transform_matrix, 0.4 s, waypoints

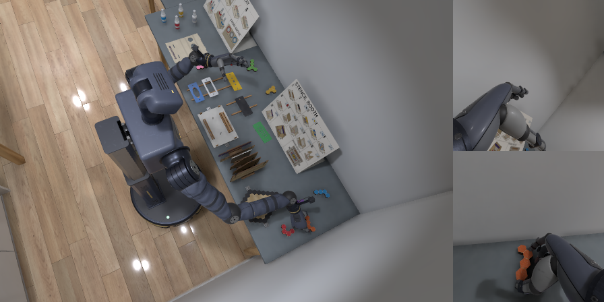R 582 -612 815, 55 -23 -80, -39 -92 0, 45, tips 15 6 124, 15 87 125, 6 44 72, -10 40 64, -21 39 57. L 481 138 1208, 13 -99 7, -94 -15 -32, 96, tips 15 12 123, 21 -106 124, 4 -106 125, -13 -107 122, -28 -104 102. Base. Camera 1 -520 2351, 22 27 -94, 90 -44 9
right matrix: 0.737 -0.389 0.552 0.582 -0.312 -0.921 -0.233 -0.612 0.599 -0.001 -0.801 0.815; gripper: 0.045; thumb: 0.015 0.006 0.124; index: 0.015 0.087 0.125; middle: 0.006 0.044 0.072; ring: -0.010 0.040 0.064; little: -0.021 0.039 0.057
left matrix: -0.325 -0.937 0.131 0.481 0.026 -0.147 -0.989 0.138 0.945 -0.318 0.072 1.208; gripper: 0.096; thumb: 0.015 0.012 0.123; index: 0.021 -0.106 0.124; middle: 0.004 -0.106 0.125; ring: -0.013 -0.107 0.122; little: -0.028 -0.104 0.102
base: 0.000 0.000 0.000

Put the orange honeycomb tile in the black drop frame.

right matrix: 0.732 -0.383 0.564 0.581 -0.304 -0.924 -0.232 -0.613 0.610 -0.002 -0.792 0.819; gripper: 0.030; thumb: 0.016 0.018 0.124; index: 0.016 0.075 0.125; middle: 0.006 0.044 0.068; ring: -0.010 0.040 0.060; little: -0.020 0.040 0.055
left matrix: -0.325 -0.936 0.132 0.481 0.025 -0.148 -0.989 0.138 0.945 -0.318 0.072 1.208
